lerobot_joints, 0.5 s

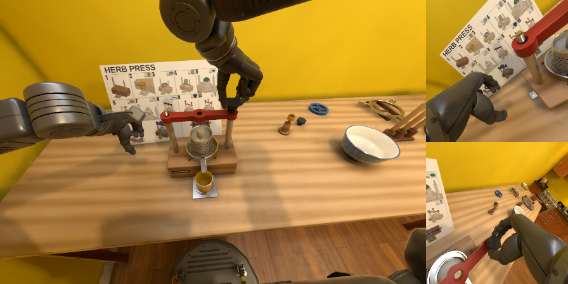R joints 147 9 -121 97 114 -96 131, 431 -87 266, 0 0 -100, 43 -90 0, 29, tips 14 21 125, 24 65 125, 6 65 125, -10 43 56, -22 42 51. L joints 102 60 -86 133 65 -85 73, 418 203 144, 1 1 -100, -100 0 -1, 52, tips 15 -13 125, 24 -80 126, 7 -80 125, -10 -40 66, -22 -40 60. Torso joints 261. Base. Head -5 45. Camera 104 -5 488, 65 -6 -76, -8 -100 1
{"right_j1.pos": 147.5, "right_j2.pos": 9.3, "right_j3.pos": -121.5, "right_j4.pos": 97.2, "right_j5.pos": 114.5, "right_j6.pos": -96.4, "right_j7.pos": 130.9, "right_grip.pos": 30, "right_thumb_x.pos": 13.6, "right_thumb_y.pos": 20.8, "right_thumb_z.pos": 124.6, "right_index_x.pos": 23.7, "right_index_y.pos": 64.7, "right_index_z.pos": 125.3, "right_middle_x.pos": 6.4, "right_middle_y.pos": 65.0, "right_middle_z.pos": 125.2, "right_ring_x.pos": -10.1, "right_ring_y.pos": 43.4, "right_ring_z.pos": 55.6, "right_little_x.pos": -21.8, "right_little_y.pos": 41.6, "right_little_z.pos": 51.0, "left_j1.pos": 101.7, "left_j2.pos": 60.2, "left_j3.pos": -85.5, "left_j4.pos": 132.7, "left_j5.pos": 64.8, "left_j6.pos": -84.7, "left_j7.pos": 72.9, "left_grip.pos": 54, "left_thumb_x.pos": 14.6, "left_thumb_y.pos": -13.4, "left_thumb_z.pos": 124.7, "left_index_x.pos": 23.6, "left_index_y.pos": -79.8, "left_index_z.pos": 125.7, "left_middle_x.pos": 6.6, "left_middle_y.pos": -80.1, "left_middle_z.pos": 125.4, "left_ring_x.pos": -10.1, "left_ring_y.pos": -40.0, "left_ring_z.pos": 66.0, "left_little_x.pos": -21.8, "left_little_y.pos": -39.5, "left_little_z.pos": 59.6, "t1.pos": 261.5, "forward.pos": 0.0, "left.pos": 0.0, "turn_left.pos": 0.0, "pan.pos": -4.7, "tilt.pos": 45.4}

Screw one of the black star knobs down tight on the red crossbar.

{"right_j1.pos": 145.0, "right_j2.pos": 3.9, "right_j3.pos": -124.6, "right_j4.pos": 87.5, "right_j5.pos": 123.8, "right_j6.pos": -104.6, "right_j7.pos": 144.9, "right_grip.pos": 15, "right_thumb_x.pos": 19.1, "right_thumb_y.pos": 45.3, "right_thumb_z.pos": 118.1, "right_index_x.pos": 21.9, "right_index_y.pos": 54.2, "right_index_z.pos": 122.2, "right_middle_x.pos": 6.5, "right_middle_y.pos": 54.5, "right_middle_z.pos": 121.7, "right_ring_x.pos": -10.3, "right_ring_y.pos": 43.7, "right_ring_z.pos": 55.4, "right_little_x.pos": -21.3, "right_little_y.pos": 41.1, "right_little_z.pos": 51.5, "left_j1.pos": 101.7, "left_j2.pos": 60.1, "left_j3.pos": -85.5, "left_j4.pos": 132.6, "left_j5.pos": 64.9, "left_j6.pos": -84.7, "left_j7.pos": 72.9, "left_grip.pos": 54, "left_thumb_x.pos": 14.7, "left_thumb_y.pos": -13.5, "left_thumb_z.pos": 124.7, "left_index_x.pos": 23.6, "left_index_y.pos": -79.9, "left_index_z.pos": 125.7, "left_middle_x.pos": 6.6, "left_middle_y.pos": -80.1, "left_middle_z.pos": 125.3, "left_ring_x.pos": -10.2, "left_ring_y.pos": -39.9, "left_ring_z.pos": 65.9, "left_little_x.pos": -21.9, "left_little_y.pos": -39.7, "left_little_z.pos": 59.1, "t1.pos": 261.6, "forward.pos": 0.0, "left.pos": -0.1, "turn_left.pos": 0.0, "pan.pos": -4.8, "tilt.pos": 45.4}
